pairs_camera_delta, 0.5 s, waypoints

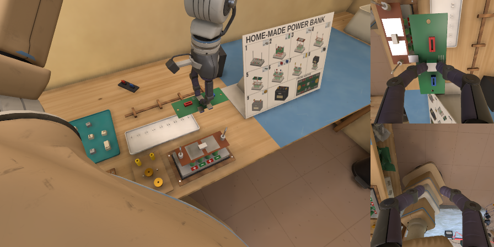R 379 166 249, 0 56 83, 42 75 -51, 25, tips 0 -21 146, 0 21 147. L 43 -78 456, 1 55 84, -41 -76 50, 12, tips 0 14 146, 0 -15 146. Base. Head 35 56. Camera 522, 0 -56 -83

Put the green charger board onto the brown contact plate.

R: position x=+1 y=+0 z=+0 rotation rx=+0.0 ry=+0.1 rz=+0.0 grip=-1 thumb thumb_x=+0 thumb_y=+0 thumb_z=+0 index index_x=+0 index_y=+0 index_z=+0 | L: position x=+8 y=+91 z=-52 rotation rx=-1.0 ry=-0.2 rz=+0.2 grip=-12 thumb thumb_x=+0 thumb_y=-15 thumb_z=-6 index index_x=+0 index_y=+24 index_z=-11 | base forward=+0 left=+0 turn_left=+0.0
